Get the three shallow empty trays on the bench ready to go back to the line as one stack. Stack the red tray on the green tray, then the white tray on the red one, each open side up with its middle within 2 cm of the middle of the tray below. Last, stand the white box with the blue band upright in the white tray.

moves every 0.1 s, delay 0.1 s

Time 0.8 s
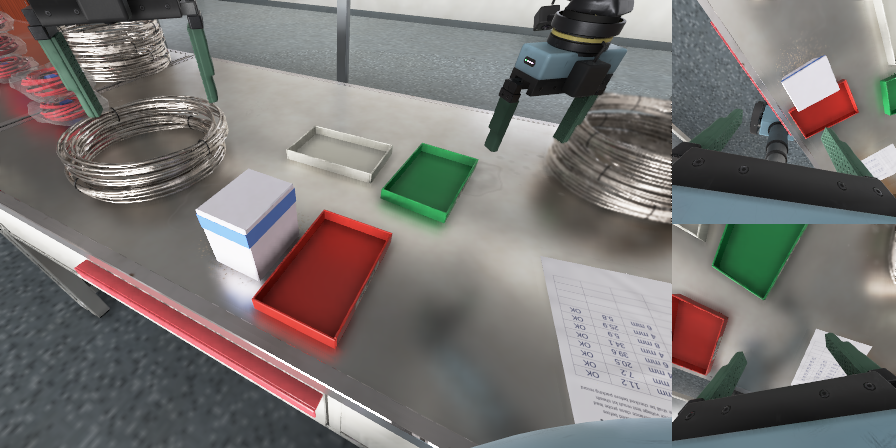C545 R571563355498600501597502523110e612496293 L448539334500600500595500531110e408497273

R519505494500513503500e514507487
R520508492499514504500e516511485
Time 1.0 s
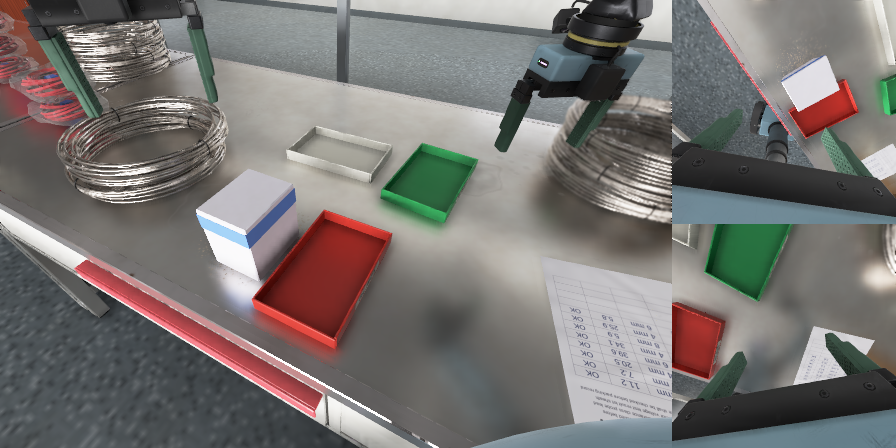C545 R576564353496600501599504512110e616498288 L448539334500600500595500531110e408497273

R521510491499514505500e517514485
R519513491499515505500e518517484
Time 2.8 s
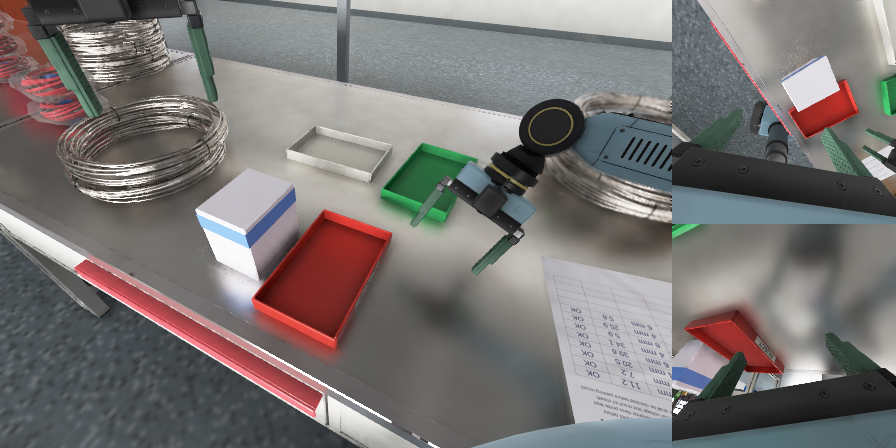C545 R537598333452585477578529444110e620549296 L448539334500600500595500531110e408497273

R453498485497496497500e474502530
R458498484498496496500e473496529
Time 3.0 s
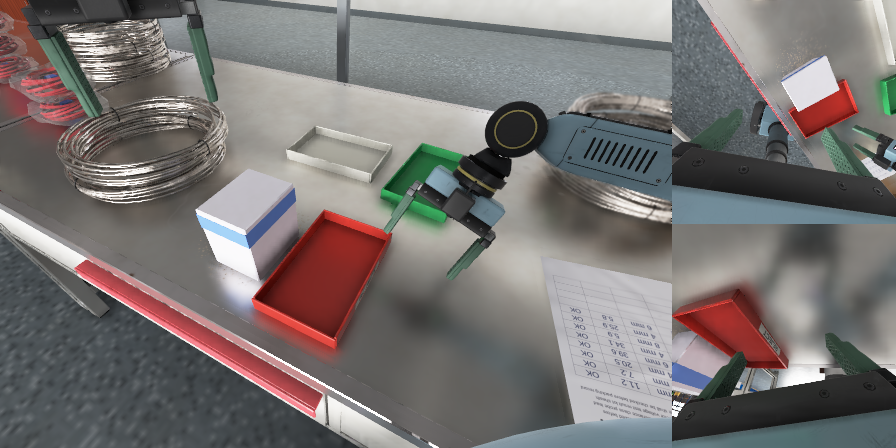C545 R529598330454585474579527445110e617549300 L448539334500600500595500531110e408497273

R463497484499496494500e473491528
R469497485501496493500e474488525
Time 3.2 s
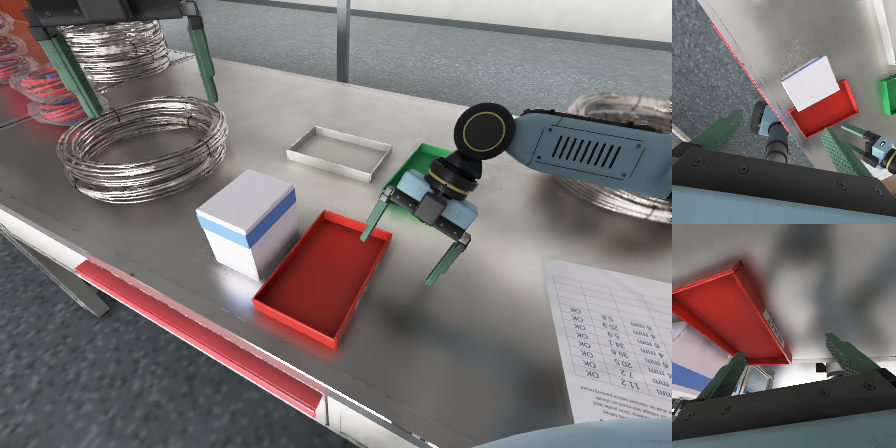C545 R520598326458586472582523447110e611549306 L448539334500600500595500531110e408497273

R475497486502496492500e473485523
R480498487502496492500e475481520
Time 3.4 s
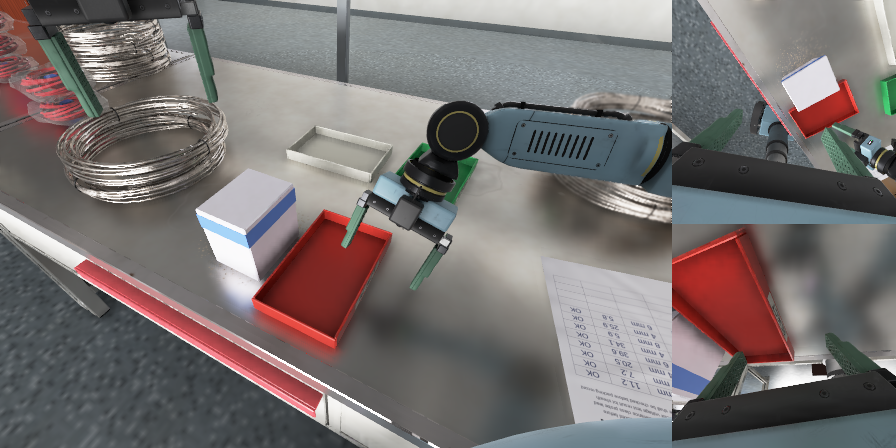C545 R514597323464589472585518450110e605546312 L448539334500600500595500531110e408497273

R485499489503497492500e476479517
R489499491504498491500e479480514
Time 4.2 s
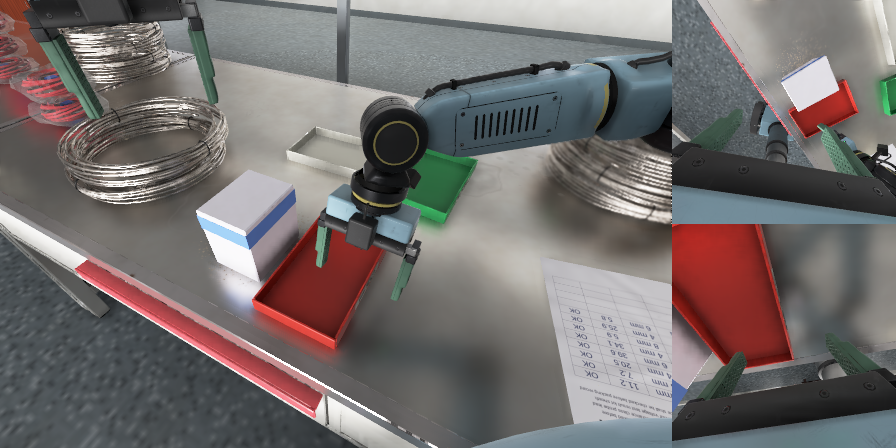C545 R507597317488598482589502455110e587528323 L448539334500600500595500531110e408497273

R501499500503500496500
hold
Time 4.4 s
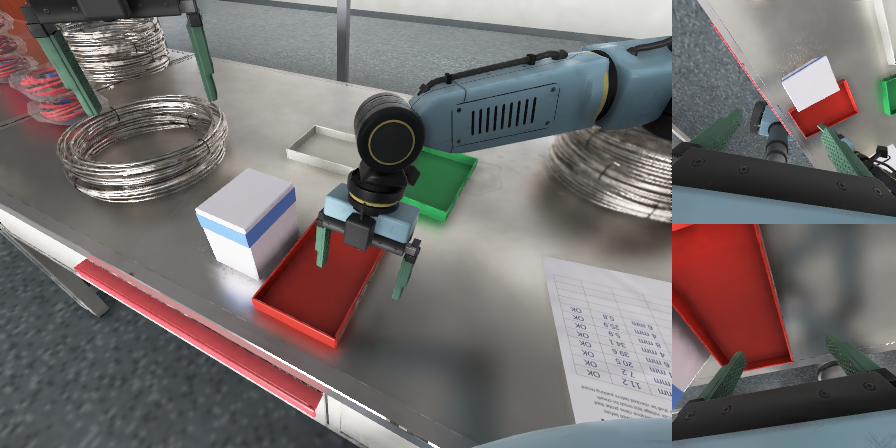C545 R507596317491598483589501455110e585526323 L448538334500600500595500531110e408497273

R501500500501500499500
hold
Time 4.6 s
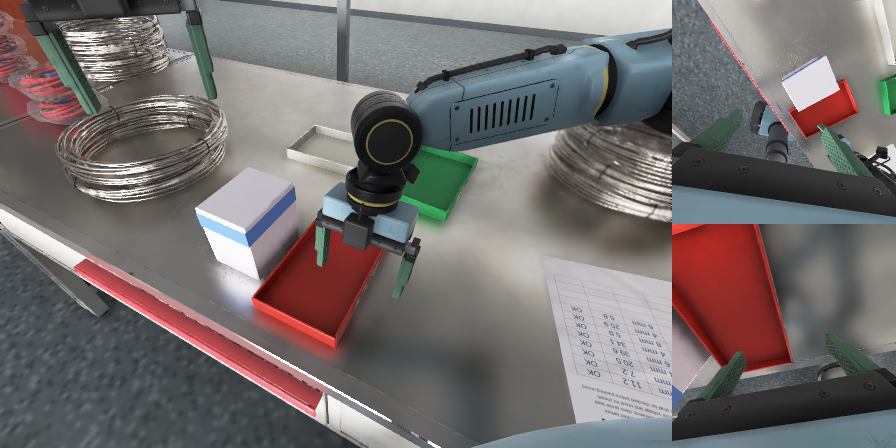C545 R507596317492598485589500455110e584525323 L448538334500600500595500531110e408497273

R500500500
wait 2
R500502500500500500460
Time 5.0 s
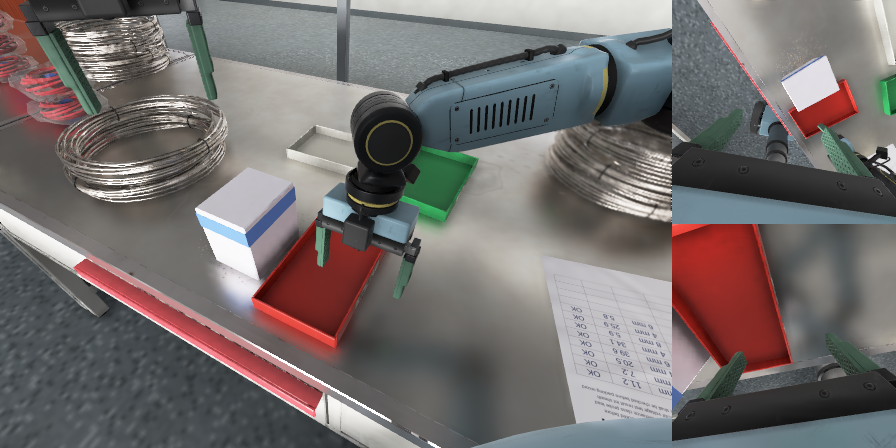C545 R507596317492599485589500455110e584525323 L448538334500600500595500531110e408497273

R500505500500500500460
R500510500500500500460
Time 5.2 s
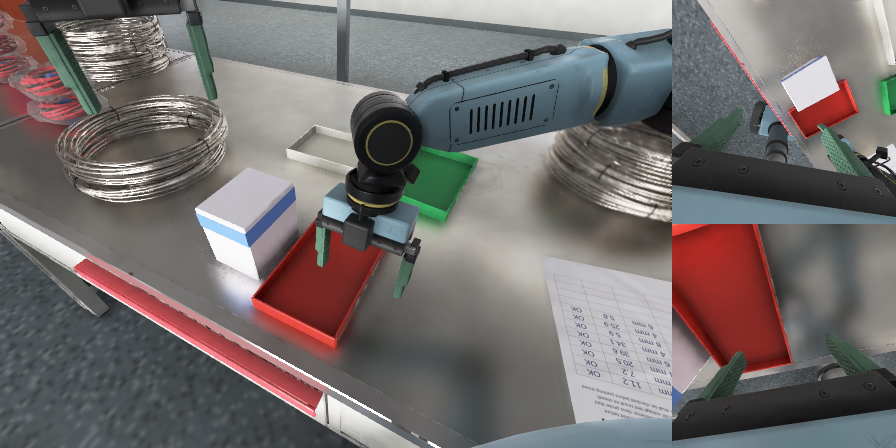C545 R507596317492599485589500455107e584525323 L448538334500600500595500531110e408497273

R500515499500500500460e496505502
R500519499500500500465e498506502
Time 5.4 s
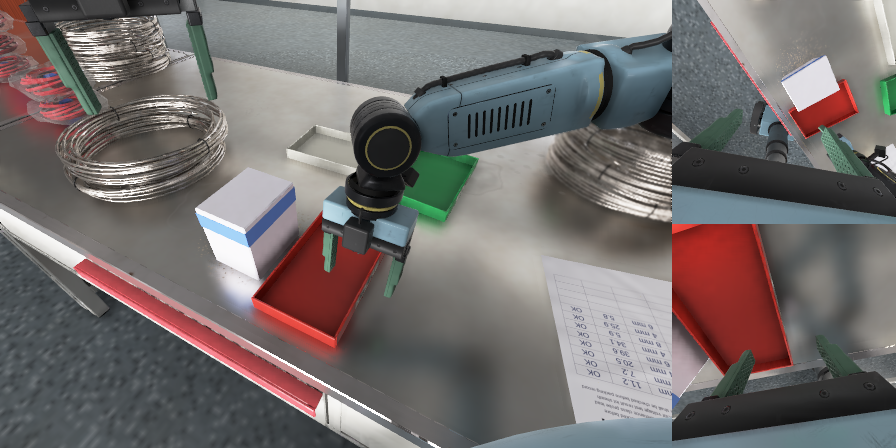C545 R507598317492599485589500455078e584526324 L448538334500600500595500531110e408497273

R500520499e496508502
R501519499
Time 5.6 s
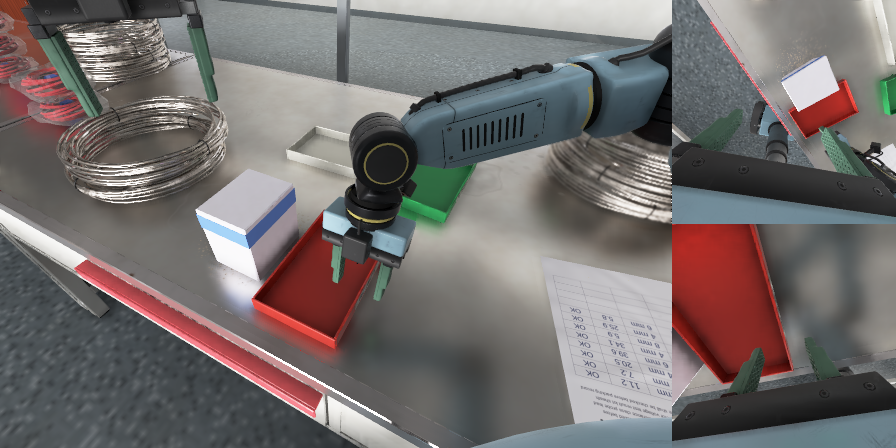C545 R507604317492598485590500455043e583529324 L448539334500600500595500531110e408497273

R500516500
R500513500
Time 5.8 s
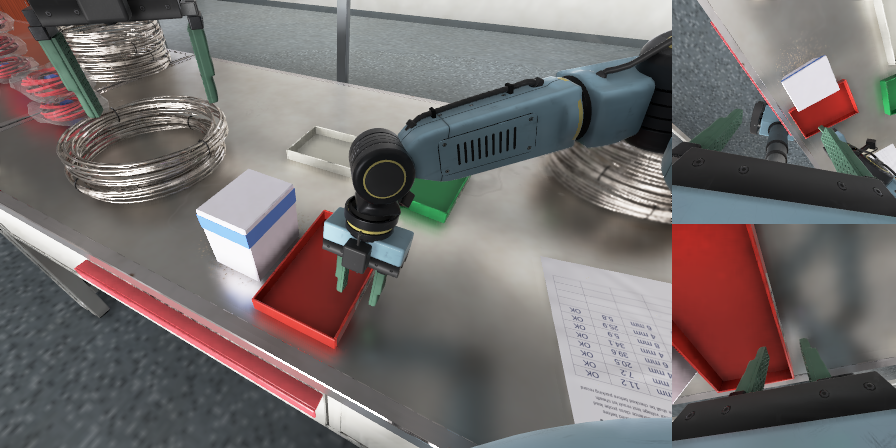C545 R507608316492598484589500455043e583531325 L448539334500600500595500531110e408497273

R500509500
R500506500
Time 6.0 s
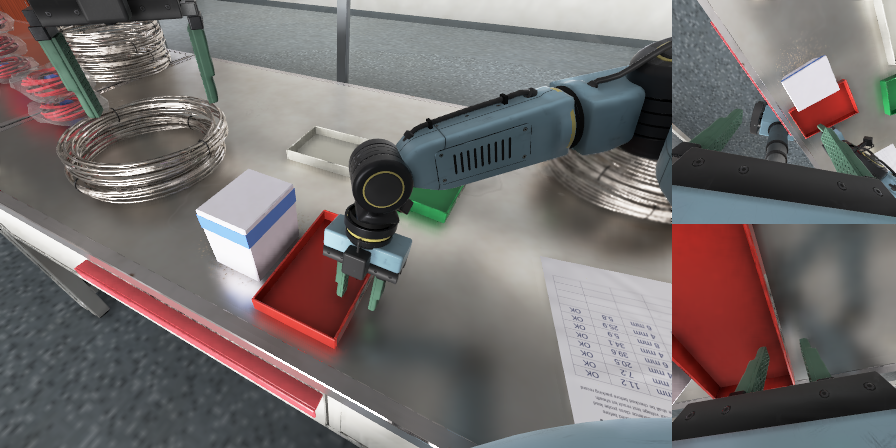C545 R507610316492599485589500455043e582532325 L448539334500600500595500531110e408497273

R500504500
hold
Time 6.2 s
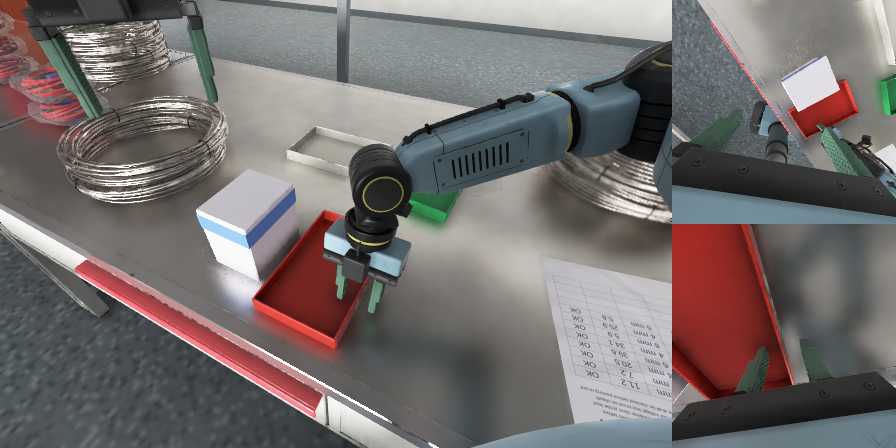C545 R507612316492598485589500455043e582533325 L448539334500600500595500531110e408497273

R500501500
hold
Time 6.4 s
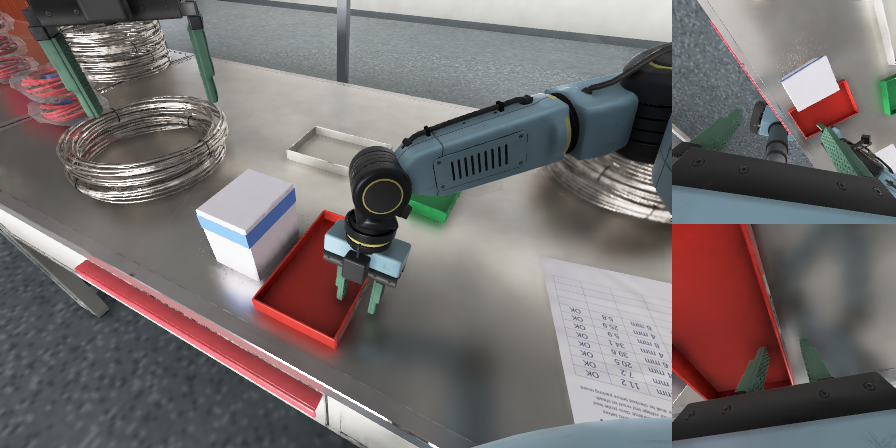C545 R507612316492598485590500455043e582533325 L448539334500600500595500531110e408497273

hold
hold
R500500500499500500460
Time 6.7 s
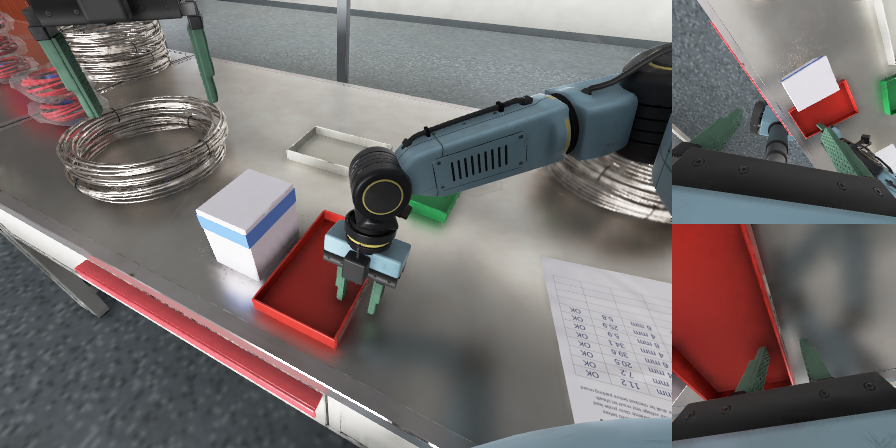C545 R507612316492598485590500455043e582533325 L448539334500600500595500531110e408497273

R500500500499500500460
R500500501500500500462
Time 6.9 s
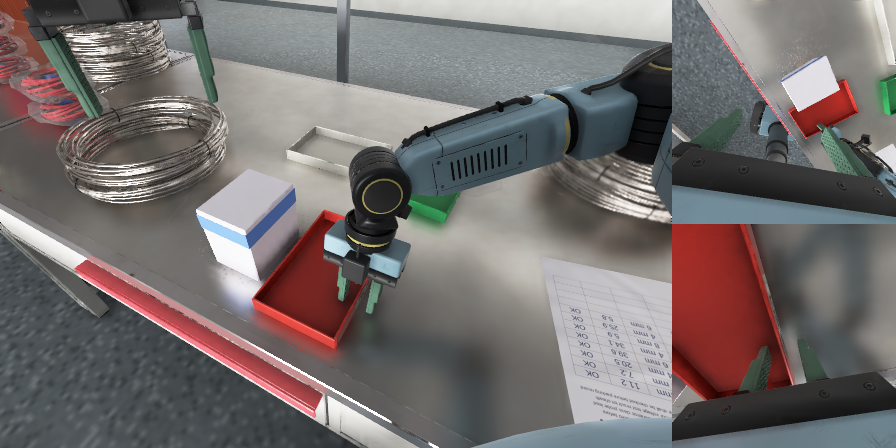C545 R507612316492598484590500455023e582533325 L448539334500600500595500531110e408497273

hold
hold
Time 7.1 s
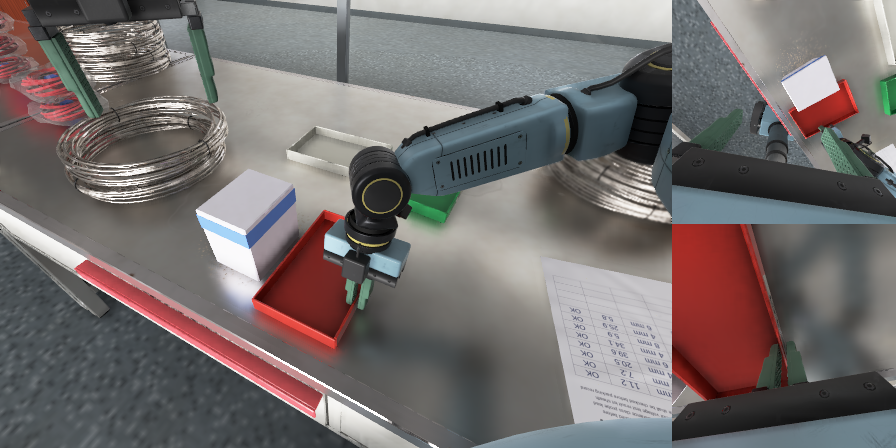C545 R507612317492598484590500455003e582533325 L448539334500600500595500531110e408497273

hold
R500497500
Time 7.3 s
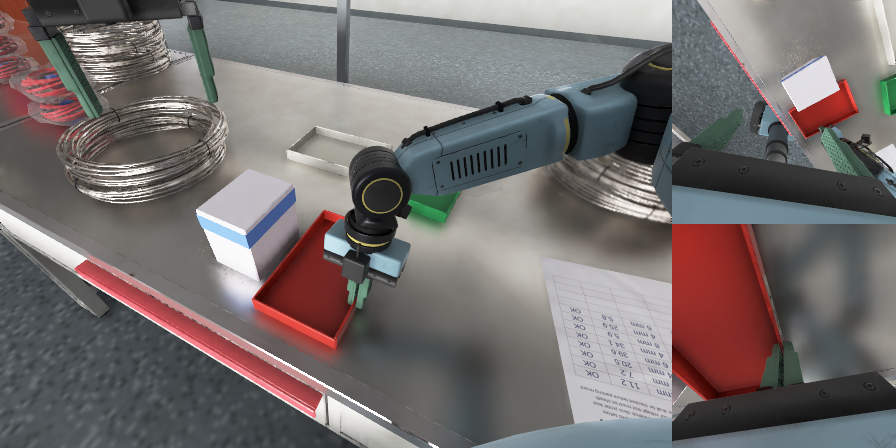C545 R507612317492598484590500455003e582533325 L448539334500600500595500531110e408497273

R500492500
R500483500
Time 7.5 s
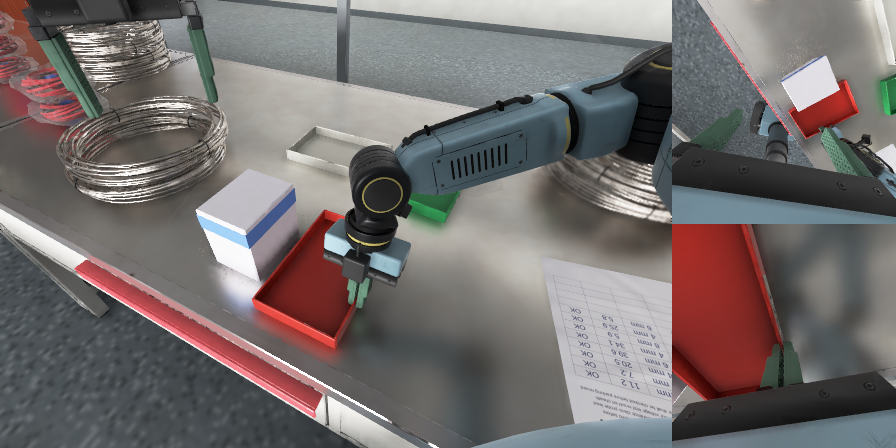C545 R507612316492598484590500455003e582533325 L448539334500600500595500531110e408497273

R501473501
R507466509
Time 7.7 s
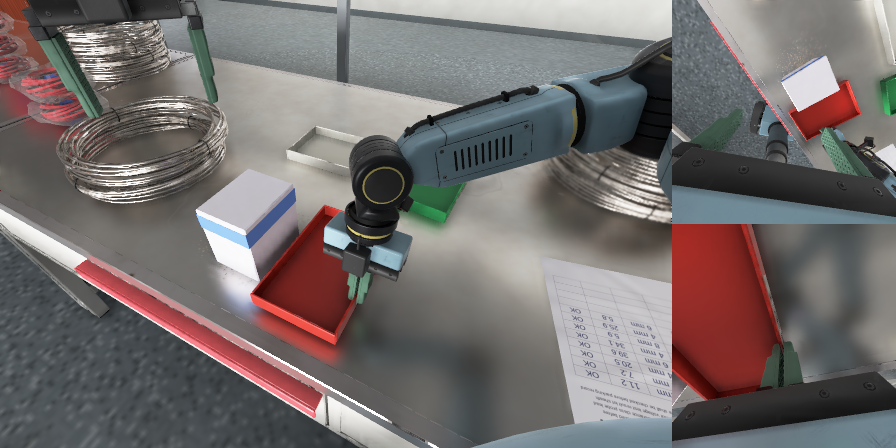C545 R507607317492598484589500455003e583531324 L448539334500600500595500531110e408497273

R516465520500501500500
R523472529e522487489
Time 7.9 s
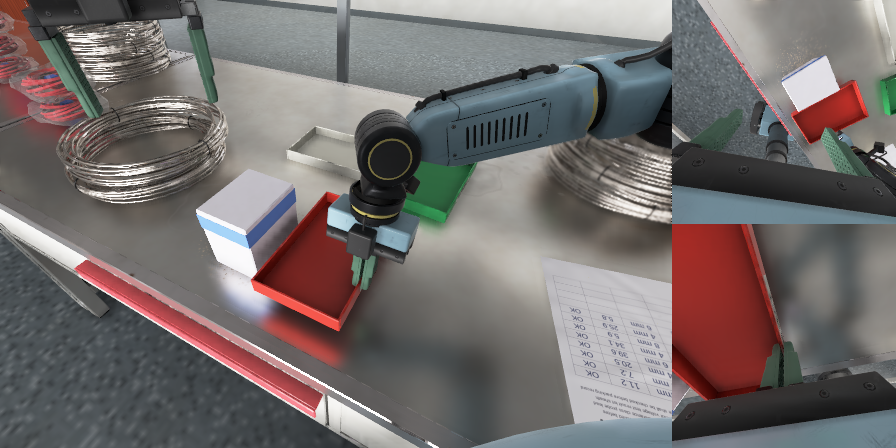C545 R509600319492598484589500455003e585528324 L448539334500600500595500531110e408497273

R528482535500502500500e521492489
R530491538e522499489
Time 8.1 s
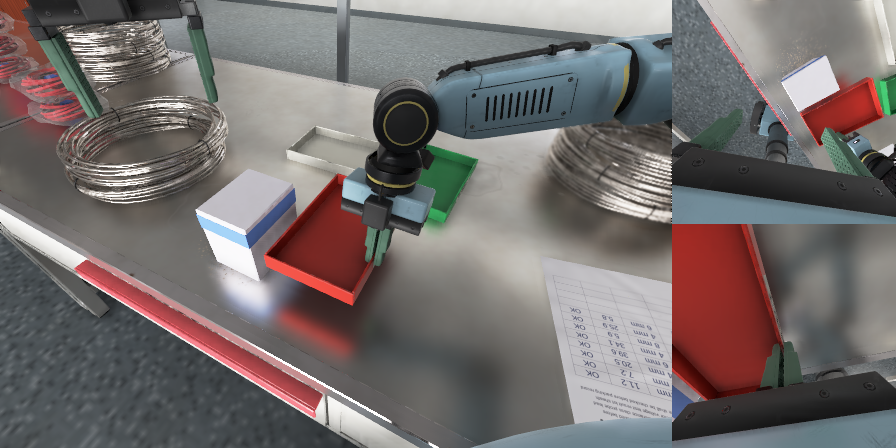C545 R516594329492598484589499454003e592525320 L448539334500600500595500531110e408497273

R532496539501502500500e519502490
R532499539501502500500e514502492
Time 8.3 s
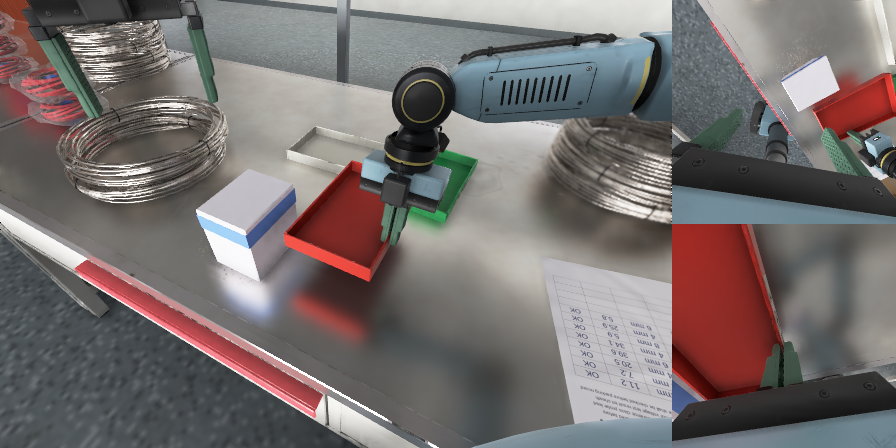C545 R523593337492598484588499453003e596525318 L448539334500600500595500531110e408497273

R532499540501502500500
R531500540501502500500
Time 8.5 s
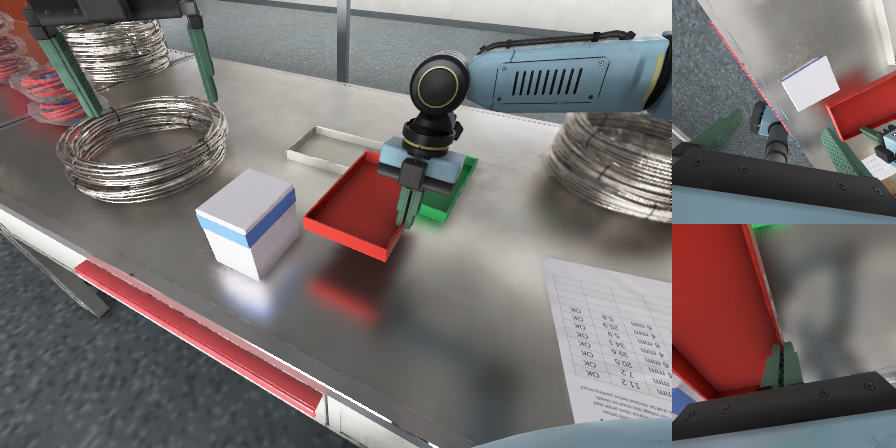C545 R530593346492598484587499451003e598526317 L448539334500600500595500531110e408497273

R531500540
R532500540501502500500
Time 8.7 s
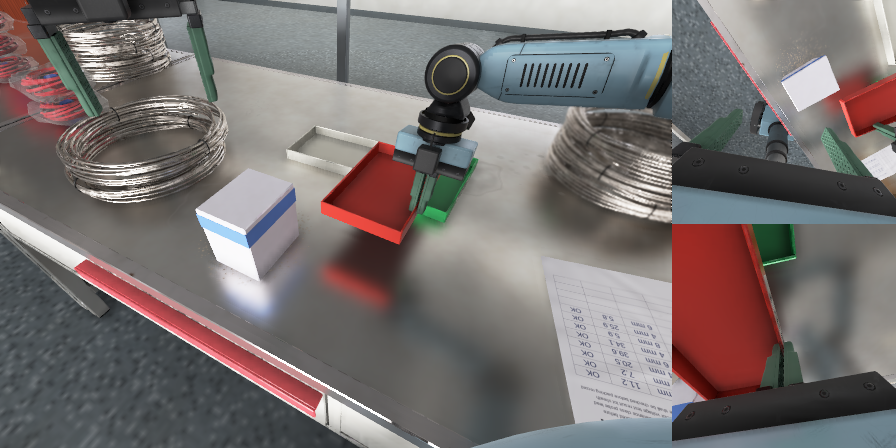C545 R535593353491598484587500451003e599526316 L448539334500600500595500531110e408497273

R531499540
R531500539501502500500e494502504
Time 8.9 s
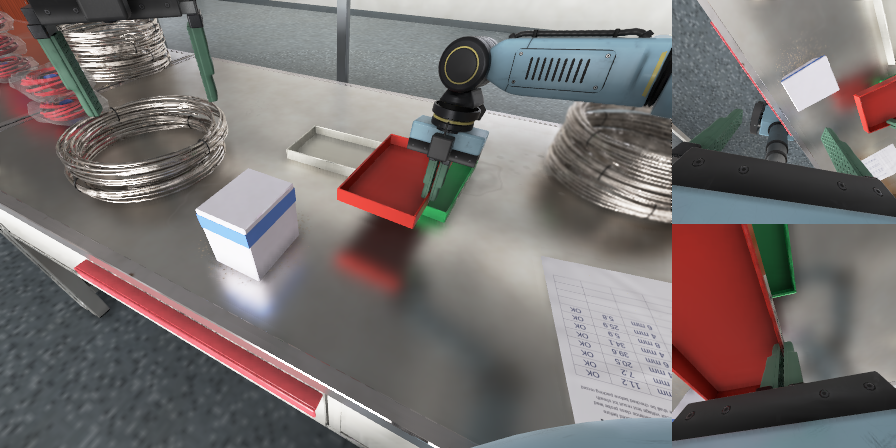C545 R544593364491598484586500449003e598528317 L448539334500600500595500531110e408497273

R530501538e490501506
R527502536501501500500e487503507
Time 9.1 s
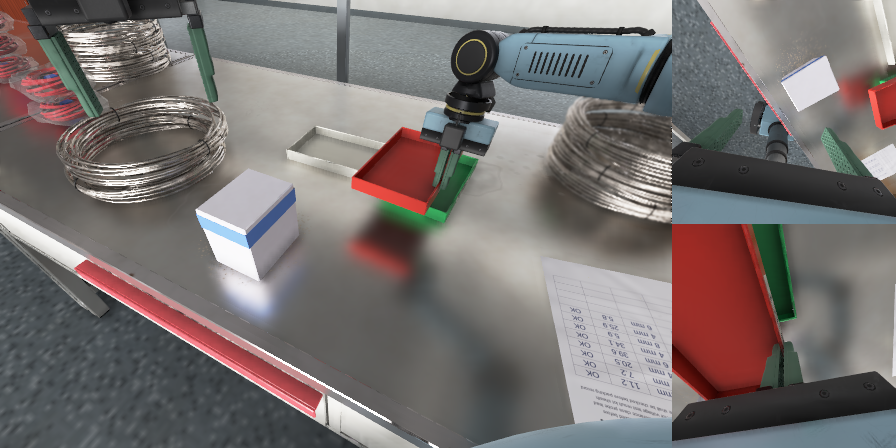C545 R549593370491598484585500448003e598528317 L448539334500600500595500531110e408497273

R524504532501502500500e484505510
R520506526
